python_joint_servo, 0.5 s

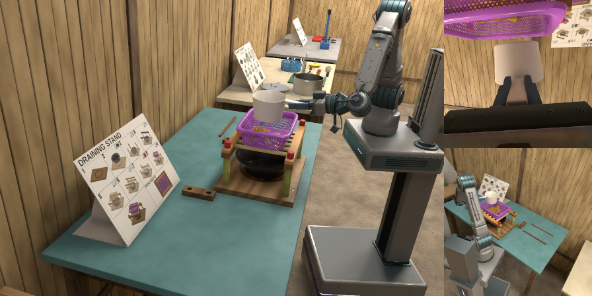R joints -55 24 2 121 -88 78 141, 486 248 342, 86 -47 -20, 46 88 -6, 21. Torso joints 532. Base. Camera 728 1535 771, 0 -90 -43, -100 -2 4
arm.servo_j([-0.954, 0.426, 0.034, 2.109, -1.536, 1.367, 2.462])
arm.gripper.move(0.021)
torso.move(0.532)
base.move(0.000, 0.000, 0.000)

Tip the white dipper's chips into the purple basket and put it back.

arm.servo_j([-0.994, 0.689, 0.059, 1.685, -1.576, 1.347, 2.355])
arm.gripper.move(0.000)
